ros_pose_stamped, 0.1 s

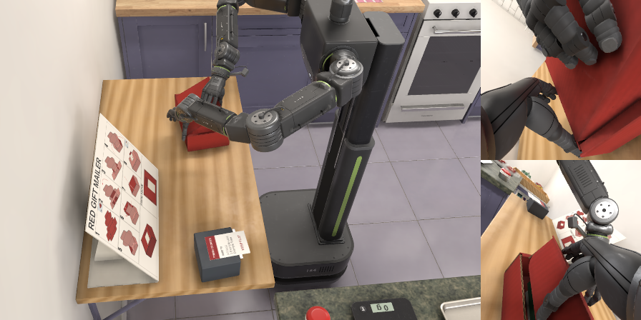R 444 39 116, 12 28 -95, 45 84 30, 81, tips 12 -15 100, 18 91 103, 3 89 105, -10 90 102, -23 87 86. L 565 65 62, 17 1 -99, -18 98 -2, 81, tips 13 10 103, 18 -91 104, 3 -90 105, -11 -90 102, -24 -88 86. Base. Camera 565 1305 1200, -12 -68 -72, -99 12 5
right_pose: {position: {x: 0.4441, y: 0.0392, z: 0.1158}, orientation: {x: 0.239, y: 0.959, z: 0.152, w: 0.024}}
right_gripper: {position: 0.0806}
right_thumb: {thumb_x: 0.0124, thumb_y: -0.0152, thumb_z: 0.1002}
right_index: {index_x: 0.0185, index_y: 0.0913, index_z: 0.1034}
right_middle: {middle_x: 0.0035, middle_y: 0.0891, middle_z: 0.1055}
right_ring: {ring_x: -0.0104, ring_y: 0.0901, ring_z: 0.1023}
right_little: {little_x: -0.0231, little_y: 0.0869, little_z: 0.0862}
left_pose: {position: {x: 0.5649, y: 0.0653, z: 0.0622}, orientation: {x: -0.091, y: 0.992, z: -0.005, w: 0.084}}
left_gripper: {position: 0.0806}
left_thumb: {thumb_x: 0.0126, thumb_y: 0.0104, thumb_z: 0.1033}
left_index: {index_x: 0.0177, index_y: -0.0906, index_z: 0.1036}
left_middle: {middle_x: 0.0033, middle_y: -0.0898, middle_z: 0.1054}
left_ring: {ring_x: -0.0108, ring_y: -0.0899, ring_z: 0.1022}
left_little: {little_x: -0.0238, little_y: -0.0876, little_z: 0.0859}
base: {forward: 0.0000, left: 0.0000, turn_left: 0.000}

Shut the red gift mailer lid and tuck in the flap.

right_pose: {position: {x: 0.4372, y: 0.0337, z: 0.1047}, orientation: {x: 0.239, y: 0.961, z: 0.140, w: 0.010}}
right_gripper: {position: 0.0787}
right_thumb: {thumb_x: 0.0091, thumb_y: -0.0144, thumb_z: 0.1006}
right_index: {index_x: 0.0182, index_y: 0.0871, index_z: 0.1049}
right_middle: {middle_x: 0.0035, middle_y: 0.0893, middle_z: 0.1055}
right_ring: {ring_x: -0.0103, ring_y: 0.0895, ring_z: 0.1018}
right_little: {little_x: -0.0234, little_y: 0.0879, little_z: 0.0853}
left_pose: {position: {x: 0.5649, y: 0.0647, z: 0.0622}, orientation: {x: -0.091, y: 0.992, z: -0.004, w: 0.085}}
left_thumb: {thumb_x: 0.0129, thumb_y: 0.0107, thumb_z: 0.1032}
left_index: {index_x: 0.0184, index_y: -0.0919, index_z: 0.1036}
left_middle: {middle_x: 0.0033, middle_y: -0.0899, middle_z: 0.1054}
left_ring: {ring_x: -0.0107, ring_y: -0.0894, ring_z: 0.1023}
left_little: {little_x: -0.0238, little_y: -0.0878, little_z: 0.0861}
base: {forward: 0.0000, left: -0.0001, turn_left: 0.000}
